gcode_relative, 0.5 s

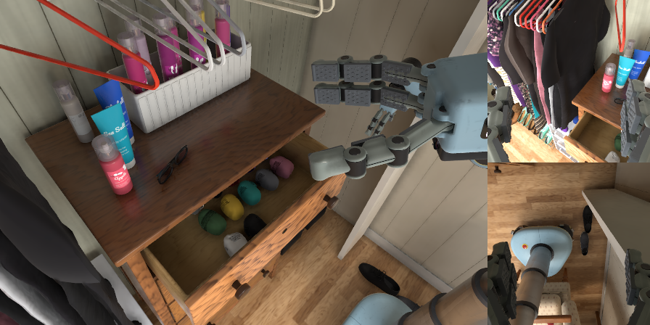R 515 -241 1099, 0 0 -100, 0 -100 0, 104. L 377 505 1659, 77 57 -28, 57 -82 -10, 104. Camera 269 701 1837, 47 -48 -75, -70 -72 2

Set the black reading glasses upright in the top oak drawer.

T2 G91 G1 X66.7 Y26.0 Z-71.0 A-8.4 B-0.9 C0.6 S96.2
